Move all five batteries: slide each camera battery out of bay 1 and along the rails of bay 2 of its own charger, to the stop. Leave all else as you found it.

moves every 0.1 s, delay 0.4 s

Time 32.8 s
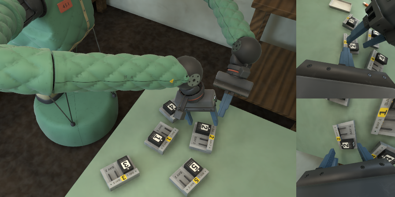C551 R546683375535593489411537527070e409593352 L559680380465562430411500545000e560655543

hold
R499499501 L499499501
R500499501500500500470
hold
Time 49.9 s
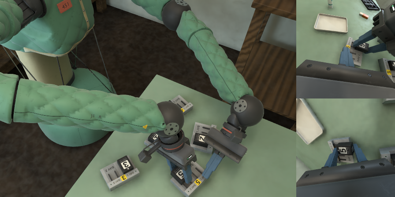C551 R527692336525593473437537568049e394596348 L543687333449559437422500563000e528659488

R503492496512500511508 L512482514
R503492496513500512500 L509485511
R503494496513500512500 L504490507
R501496496513500512500 L502493505
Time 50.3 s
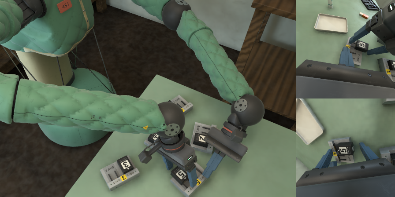C551 R527691336523594475436534569084e394596348 L544685334449559437422500563000e528659488

R502499497511500509500
R502503498 L500497503
R500505500501500501500
R499502501
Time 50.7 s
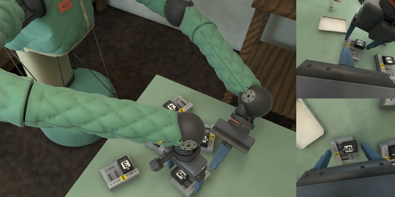C551 R529689334508599490433513573092e402597348 L547681337449559437423500563000e531656491

R499500501500500500460
L499496502
R500499501 L499495502
L499494502
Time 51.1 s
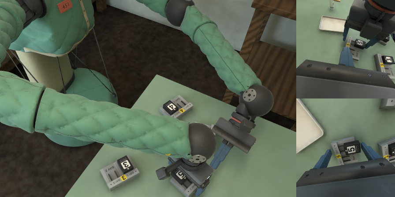C551 R529691332500600500432500573092e407600349 L548680338449559437423500563000e532656492

L499495502
L499495502
L499495502
L499494502
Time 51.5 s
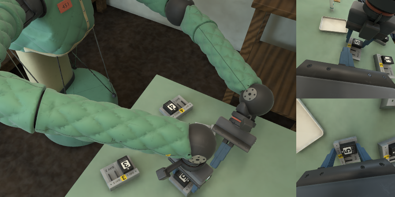C551 R529691332500600500432500573062e408600349 L548679338449559437423500563000e532656491

R499499501499500500511
hold
hold
hold
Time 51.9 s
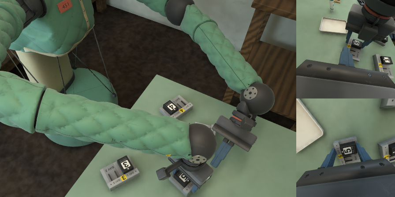C551 R529691332500600501432500573062e408600349 L548678338449559437423500563000e531655491

hold
L499497503
hold
hold
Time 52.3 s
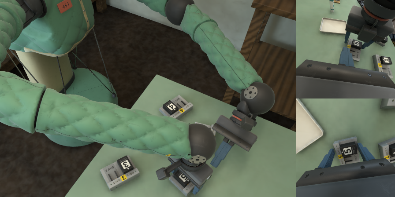C551 R529691332500600500432500573073e408600349 L548678337449559437423500563000e531655491

hold
R499485501 L499497502
R497473502500501500497 L497496502
R486470506497502498500 L483494502500502500500
R471478510494504496500 L468493503500504499500e494502494
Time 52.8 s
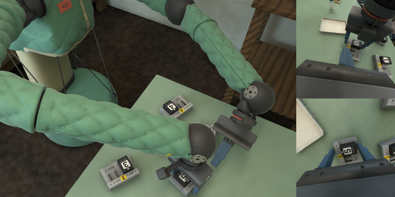C551 R529691332500600500432500573073e408600349 L548678338449559437423500563000e532655492

R459485511492505494500 L454494502500505499500e496502496
R453490513491506493500 L447496502499506500500e496506496
R451494514490507493500e448507494 L445499502500507501500
R450496515490507493500e446512494 L445501503500507500500
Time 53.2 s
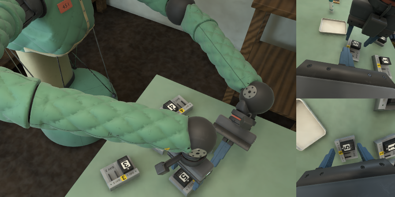C551 R527684333501600499433502574070e404596349 L546677338448559438423499564000e532655492

R451497515490506493500e448516495 L445500503500507500500
R452498515490506493500e449521496 L447502503500507500500
R461500512492505495500 L456502502500506501500
R470501509494504497500 L466503502500504501500
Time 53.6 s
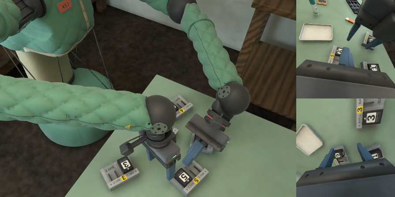C551 R509680337510598485440518578070e380595347 L525676338443559442429500570000e534656494

R483501505497503498500 L481502502
R492501503 L492501502500501500500
hold
hold
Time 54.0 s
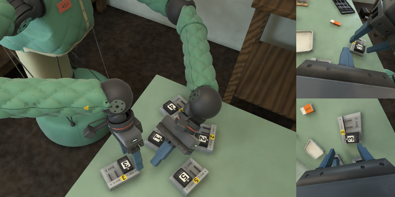C551 R490680343519594471450534579070e357603345 L504677338438559448435500576000e533658493

hold
L499498502
R500499502 L498499502
R500509502 L497505501500501500500
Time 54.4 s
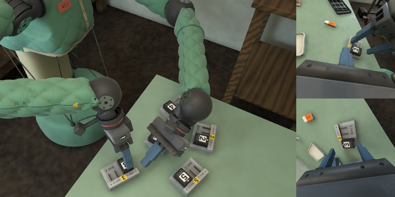C551 R486681344520593468453537580070e352607345 L499678338437559449437500577000e532659493

R499520501499501500500 L495511500
R499524500 L494514499
R499520501 L494514499
R499511502 L495509499
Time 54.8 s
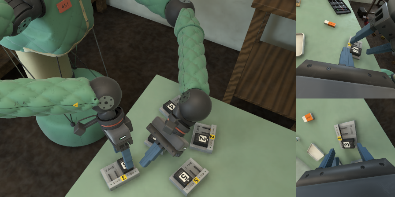C551 R486681344519593468452537580070e352606345 L499678338437559449437500578000e532659493

R500505502 L496505500
hold
hold
R499498501
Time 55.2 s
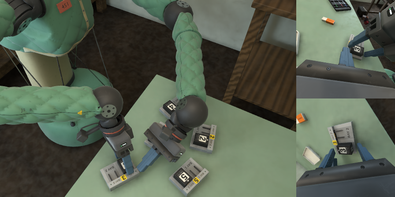C551 R486690344519593467453538580070e354607344 L497685337437559450438500578000e531663492

R499498501500500500470
hold
hold
hold
hold
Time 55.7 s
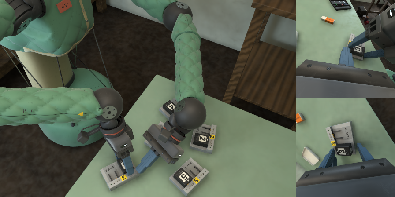C551 R486691344519593467453538580070e354608344 L496686337437559450438500578000e530664491

hold
L495501498
R499498501500500500490 L485505493
L482509492
R499498502 L487513495e487507488
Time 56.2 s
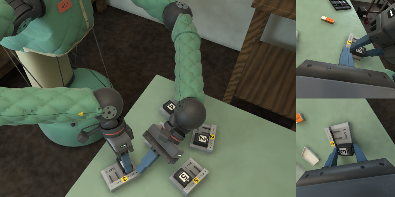C551 R486691344519593467453538580048e354608344 L496686337437559450438500578000e530664491

R497498506 L497513500
R494498512 L501514501
R492498514 L501514501501500499500
R491498512e495508499
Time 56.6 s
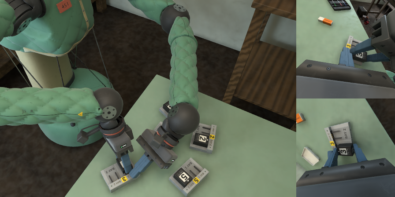C551 R486691344519593468453538580047e354608344 L491688334436558450438500578000e528665488

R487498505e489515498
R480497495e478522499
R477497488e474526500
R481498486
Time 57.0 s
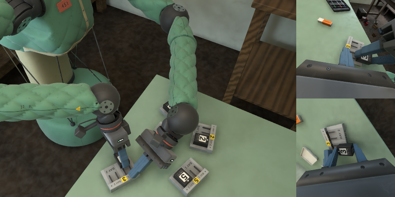C551 R483691348519593467453538580047e353608344 L491688334436557449438500578000e527666488

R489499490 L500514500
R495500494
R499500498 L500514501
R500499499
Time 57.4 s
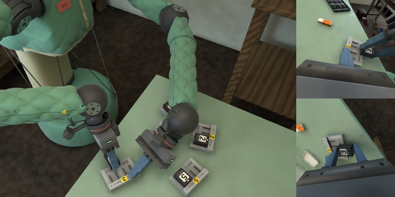C551 R475691345519593468453538580047e343618344 L491688334436556448438500578000e527666488

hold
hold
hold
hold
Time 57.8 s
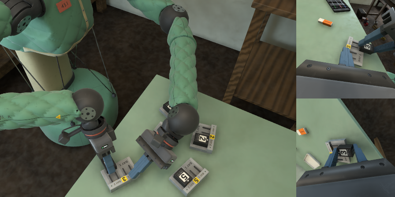C551 R474691343519593467453538580047e340622344 L491688334435556448438500578000e527666488

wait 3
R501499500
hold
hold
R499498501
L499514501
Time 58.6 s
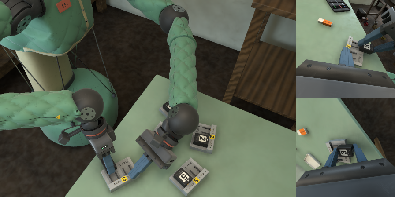C551 R474691343519593467453538580047e340622344 L491688334435556448438500578000e527666488

hold
R498499499500501500500
R497500497
R499500497
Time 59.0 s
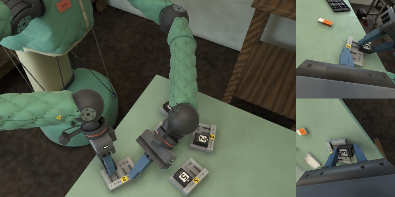C551 R474691342519593467453538580047e340621344 L491688334435556448438500578000e527666488

R501499496
R503499495
R504499495 L500508501
R503499496 L500498501
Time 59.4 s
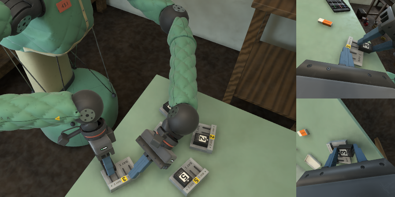C551 R473691342519593467454538580047e339622344 L491688334435556448438500578000e527666488

R502498498 L500493501
R500498500 L499492501
hold
hold
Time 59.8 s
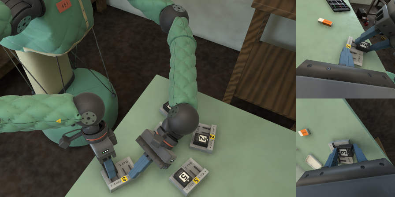C551 R475691339519593467454538580047e341621344 L491688334436557449438500578000e527666488

hold
hold
hold
hold
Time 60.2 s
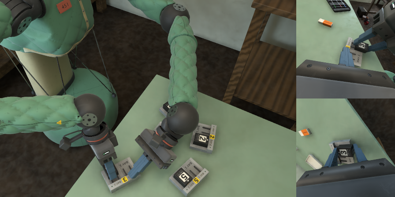C551 R475691339519593467454538580047e341621344 L491687333437559450438500578000e527664488

hold
R499499501500500500518
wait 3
R499498502
hold
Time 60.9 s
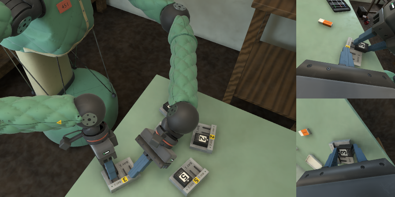C551 R475691339519593467454538580048e341621344 L491686334437559450438500578000e528663488

R500497500503500502519 L504494504
R501494498509500505500 L511486509
R503492497514500508507 L515482511
R504492497515500509500 L511485508
R504494497516500509500 L505490505
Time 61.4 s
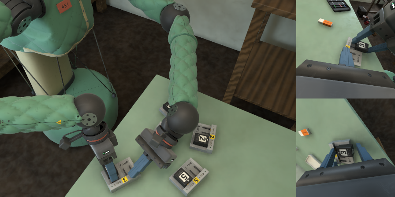C551 R475691339519593468454537580065e340621344 L491686333437559450438500578000e528663488

R503497497516499508500 L503494503
R503500497512499506500 L502496503
R502502498506500503500
R500504500
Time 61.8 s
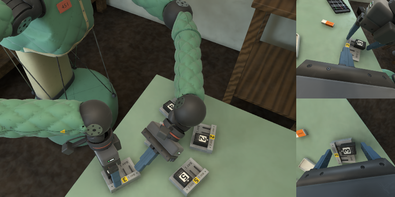C551 R476689337509598483451519585091e346614344 L496681337437559450438500578000e530661491

R499503501
R500501502499500500460 L499497501
R500499501 L499496501
L500496501
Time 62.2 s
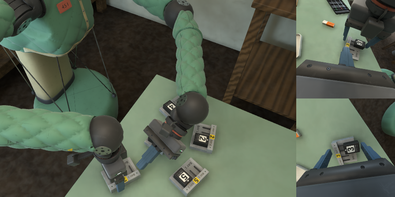C551 R478690336500600500449500586091e353609344 L497680337437559450438500578000e531661491

R499498501 L500496502
L499495502
L499494502
L500495501e493498492
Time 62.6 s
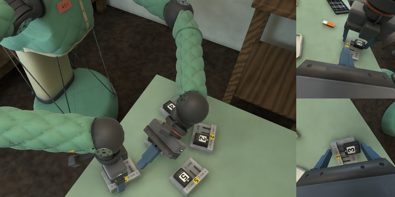C551 R478691336500600500449500586081e354609344 L497680337437559450438500578000e531660491

Re507502498 L500495501
R499498501500500500511
L499497502
hold
